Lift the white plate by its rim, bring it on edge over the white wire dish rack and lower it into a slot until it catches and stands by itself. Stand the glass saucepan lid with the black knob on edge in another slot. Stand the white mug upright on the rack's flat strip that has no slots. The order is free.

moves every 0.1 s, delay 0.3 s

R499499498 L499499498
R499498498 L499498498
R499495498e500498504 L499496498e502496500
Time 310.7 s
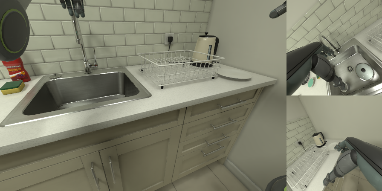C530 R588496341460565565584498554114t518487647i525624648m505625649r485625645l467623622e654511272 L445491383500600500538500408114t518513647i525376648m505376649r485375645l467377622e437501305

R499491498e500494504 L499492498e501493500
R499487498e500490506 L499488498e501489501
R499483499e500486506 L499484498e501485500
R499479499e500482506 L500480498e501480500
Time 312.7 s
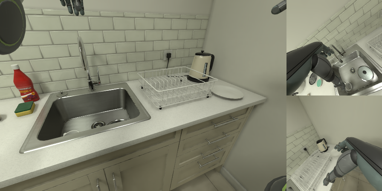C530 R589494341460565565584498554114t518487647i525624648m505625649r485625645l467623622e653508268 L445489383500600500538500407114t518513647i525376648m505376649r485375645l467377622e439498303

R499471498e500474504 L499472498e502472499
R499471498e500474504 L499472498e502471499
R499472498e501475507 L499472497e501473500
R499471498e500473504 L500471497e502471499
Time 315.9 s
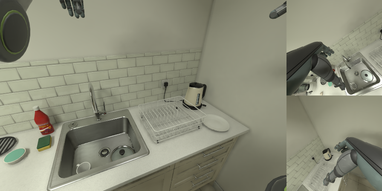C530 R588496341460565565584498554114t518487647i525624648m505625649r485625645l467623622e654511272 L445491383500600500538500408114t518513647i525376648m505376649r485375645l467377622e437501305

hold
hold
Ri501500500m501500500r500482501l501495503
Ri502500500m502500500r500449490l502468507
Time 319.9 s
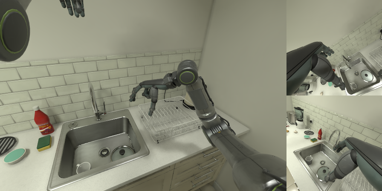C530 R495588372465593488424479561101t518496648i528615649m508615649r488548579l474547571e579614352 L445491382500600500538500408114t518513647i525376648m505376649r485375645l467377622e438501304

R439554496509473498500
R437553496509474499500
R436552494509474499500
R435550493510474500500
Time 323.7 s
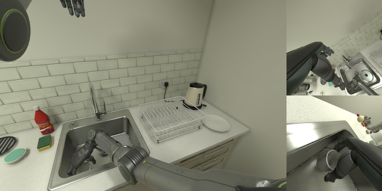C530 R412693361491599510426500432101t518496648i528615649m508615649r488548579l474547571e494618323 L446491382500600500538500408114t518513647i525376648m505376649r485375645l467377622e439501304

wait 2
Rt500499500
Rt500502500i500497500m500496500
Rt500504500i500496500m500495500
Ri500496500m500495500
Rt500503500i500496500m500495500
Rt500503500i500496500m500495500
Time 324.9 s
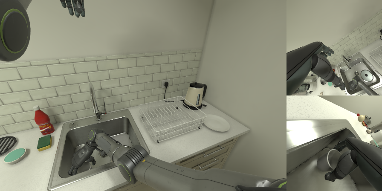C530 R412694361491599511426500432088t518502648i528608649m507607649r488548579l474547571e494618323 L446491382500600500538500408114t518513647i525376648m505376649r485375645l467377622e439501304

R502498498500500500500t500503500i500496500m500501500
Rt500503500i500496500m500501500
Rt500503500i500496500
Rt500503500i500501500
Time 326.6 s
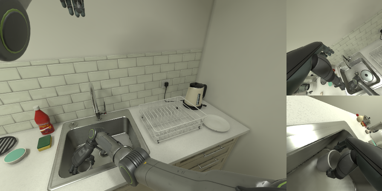C530 R414689362491599510425500434070t519512648i529599649m507600649r488548571l475548564e497622322 L446491382500600500538500408114t518513647i525376648m505376649r485375645l467377622e439501304

R544458529500510500500
R546456529500510500500
R546454529500510500500t501537493r499502499l500501499
R546453528500509499500
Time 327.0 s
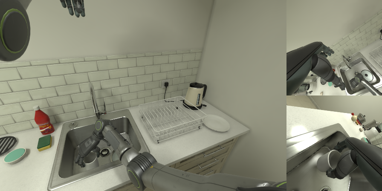C530 R425677370491599511420500440070t519512648i528599649m507600649r488549568l474549561e505629323 L446491382500600500538500407114t518513647i525376648m505376649r485375645l467377622e439501304

R546452527500509499500
R546451526500509499500
R546450525500509500500
R545450525499508500500
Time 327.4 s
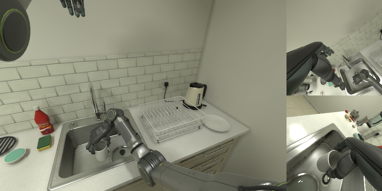C530 R440662380493599512414500450070t519512648i528599649m507600649r488551567l474550560e515631328 L446491382500600500538500407114t518513647i525376648m505376649r485375645l467377622e439501304

R545450524499508500500
R546450524500508499500
R547450522500509499500
R548451521500509499500
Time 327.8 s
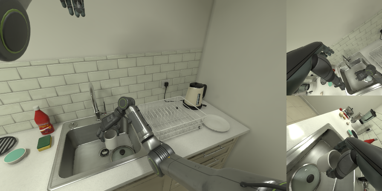C530 R455646389494599513409500458070t518512648i528599649m507600649r488551567l474550560e526628337 L446491382500600500538500407114t518513647i525376648m505376649r485375645l467377622e439501304

R549452520500509500500
R550453519500508500500
R551456518500508500500
R553458517500509500500
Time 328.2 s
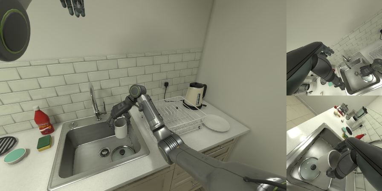C530 R470631396495599513405500468070t518512648i528599649m507600649r488551567l474550560e538622346 L446491382500600500538500408114t518513647i525376648m505376649r485375645l467377622e439501304

R556461516500509499500
R558464515500509499500
R561470514500509499500
R563476512500509500500
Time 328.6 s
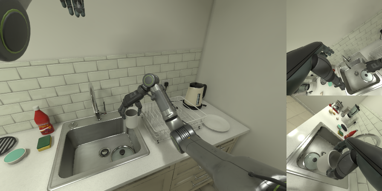C530 R488617403496599514403500477070t518512648i528599649m507600649r488551567l474550560e554615353 L446491382500600500538500408114t518513647i525376648m505376649r485375645l467377622e438501304

R565483510500509500500
R567490509500509500500
R568498507500508500500
R568505505500506500500
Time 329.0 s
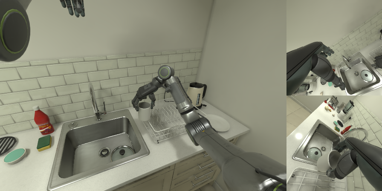C530 R508609408498599514401500487070t518512648i528599649m507600649r488551567l474550560e573608356 L445491382500600500538500408114t518513647i525376648m505376649r485375645l467377622e438501304

R563510503500504499500
R557513502
R545512501
R533510500
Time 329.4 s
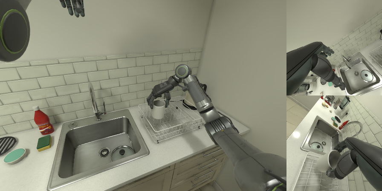C530 R530610411499599514400500495070t518512648i528599649m507600649r488551567l474550560e594605352 L445491382500600500538500408114t518513647i525376648m505376649r485375645l467377622e438501304

R519505499
R509502498
hold
hold
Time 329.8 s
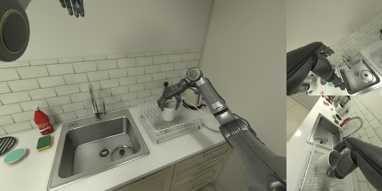C530 R543615412499599514400500496070t518512648i528599649m507600649r488551567l474550560e605604348 L445491382500600500538500407114t518513647i525376648m505376649r485375645l467377622e437501304

hold
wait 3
R499497497
R499496496
hold
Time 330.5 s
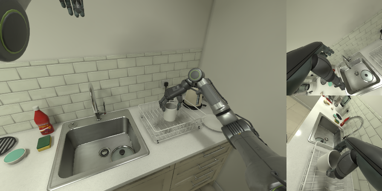C530 R544615411500599514400500496070t518512648i528599649m507600649r488551567l474550560e605604348 L445491382500600500538500408114t518513647i525376648m505376649r485375645l467377622e437501304

R499496497t500537493m501481496r500501499
hold
hold
R499504498
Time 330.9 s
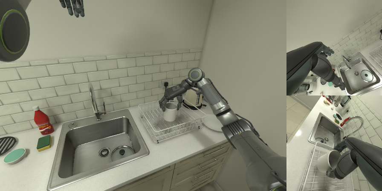C530 R544615411500599514400500496070t518512648i528599649m507600649r488551567l474550560e606604348 L445491382500600500538500408114t518513647i525376648m505376649r485375645l467377622e437501304

R498513498
R498527498
R497538498
R498546499t503537493
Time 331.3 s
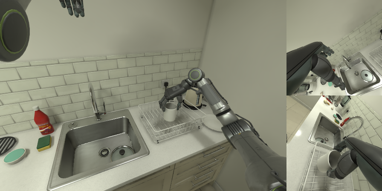C530 R544616411500599514400500496070t517512648i529599649m508600649r488551566l474550560e605605347 L445491382500600500538500408114t518513647i525376648m505376649r485375645l467377622e437501304

R498550498
R498547498
R499542498
R499532498
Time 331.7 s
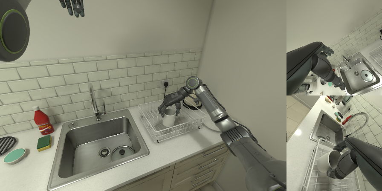C530 R543630411500599514400500496070t517512648i529599649m508600649r488551566l474550560e604614343 L445491382500600500538500408114t518513647i525376648m505376649r485375645l467377622e437501304

R500523498
R499515498
R500509498
hold
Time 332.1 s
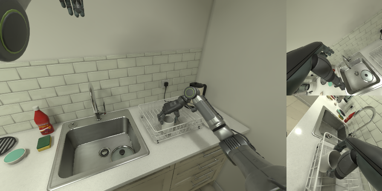C530 R543643411500599514400500496070t518512648i529599649m508600649r488551566l474550560e603620339 L445491382500600500538500408114t518513647i525376648m505376649r485375645l467377622e437501304

hold
hold
Rt504537493i497480498
hold
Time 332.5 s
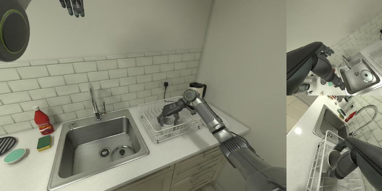C530 R543645411499599514400500496070t518512648i529599649m508600649r488551566l474550560e603622339 L445491382500600500538500408114t518513647i525376648m505376649r485375645l467377622e438501305

hold
R500502499t501519498i499490499m500490498
Rt499500500i501500500m500500501
Ri500501500m500501500
Rt500501500
Rt500501500i499501500m500501500
Rt500499500i500501500m500501500
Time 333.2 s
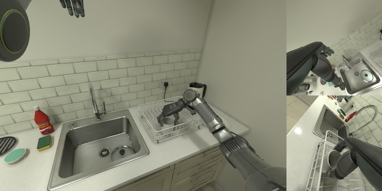C530 R543646411499599514400500496073t518510648i529600649m508601649r488551566l474550560e603622339 L445491382500600500538500408114t518513647i525376648m505376649r485375645l467377622e438501305

Rt500495500i500505500m500505500r500500501
Rt500491500i500509500m500509500r500499502l500499502
R499498498t500491500i500510500m500510500r500497507l501498507
Rt500494500r500498504l501498505
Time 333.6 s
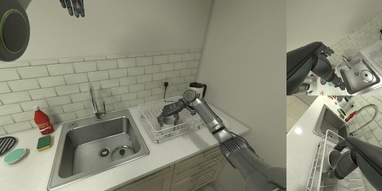C530 R543646411500599514400500496076t518509648i529602649m508603649r488551566l474550560e603622339 L445491382500600500538500407114t518513647i525376648m505376649r485375645l467377622e438501304

Rm500502500r500498507l501497504
Ri499500500m500499500r500499506l501498503
Rl501499503
hold
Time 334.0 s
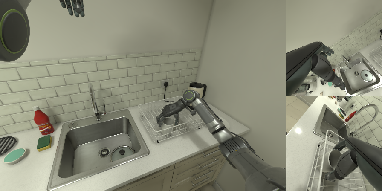C530 R543646411500599514400500496096t518499648i529612649m508613649r488549572l474547566e603622339 L445491382500600500538500408114t518513647i525376648m505376649r485375645l467377622e438501304

Rr500500501l500501502
hold
hold
R500495498
R500490498
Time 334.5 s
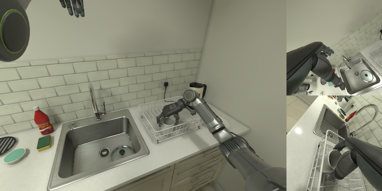C530 R543646411500599514400500496096t518499648i528612649m508612649r488548578l474546570e603622339 L445491382500600500538500408114t518513647i525376648m505376649r485375645l467377622e438501304

R500481498
R499472498
R498461497500501501500
R497454496499503501500
R494452495498507501500
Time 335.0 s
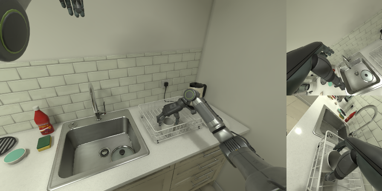C530 R543643411500599514400500496096t518499648i528612649m508612649r488548578l474546570e603620340 L445491382500600500538500408114t518513647i525376648m505376649r485375645l467377622e438501304

R489454495497511502500
R479462494496515503500
R471471494495518504500
R461483493494521505500
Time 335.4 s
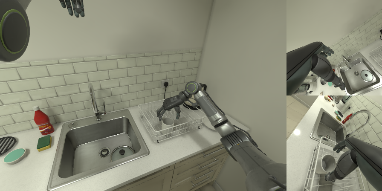C530 R542629410499599513400499500096t518499648i528612649m508612649r488548578l474546570e605613344 L445491382500600500538500408114t518513647i525376648m505376649r485375645l467377622e438501304

R454492493494523505500
R447501492494523505500
R443508491494523505500
R439516490495523505500
